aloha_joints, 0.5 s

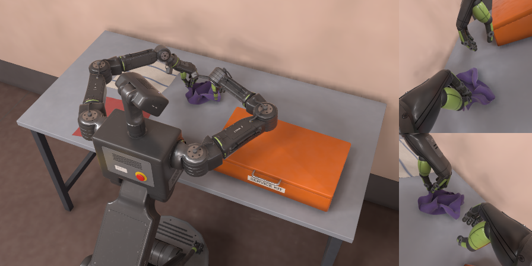R joints 97 35 -94 99 65 -66 59, 558 -86 124, -1 4 -100, 98 21 0, 36, tips 14 21 124, 21 72 125, 4 72 125, -13 73 122, -28 75 109. L joints 89 31 -91 72 106 -49 -22, 602 71 90, 1 -8 -100, -52 85 -8, 0, tips 15 -37 125, 21 -48 125, 4 -51 125, -13 -47 122, -28 -49 109. Torso joints 334. Base. Camera -876 -674 1562, 61 29 -74, 41 -91 -2
[1.551, 0.534, -1.586, 1.262, 1.846, -0.863, -0.389, 0.00, 0.015, -0.037, 0.125, 0.021, -0.048, 0.125, 0.004, -0.051, 0.125, -0.013, -0.047, 0.122, -0.028, -0.049, 0.109, 1.690, 0.608, -1.641, 1.728, 1.141, -1.146, 1.035, 0.38, 0.014, 0.021, 0.124, 0.021, 0.072, 0.125, 0.004, 0.072, 0.125, -0.013, 0.073, 0.122, -0.028, 0.075, 0.109, 0.334, 0.000, 0.000, 0.000]

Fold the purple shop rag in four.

[1.662, 0.576, -1.510, 1.306, 1.882, -0.850, -0.300, 0.00, 0.018, -0.067, 0.112, 0.019, -0.034, 0.119, 0.005, -0.043, 0.122, -0.013, -0.047, 0.122, -0.027, -0.049, 0.109, 1.691, 0.608, -1.641, 1.728, 1.142, -1.147, 1.034, 0.38, 0.015, 0.021, 0.124, 0.021, 0.073, 0.125, 0.004, 0.072, 0.125, -0.013, 0.073, 0.122, -0.028, 0.075, 0.109, 0.333, 0.000, 0.000, 0.000]
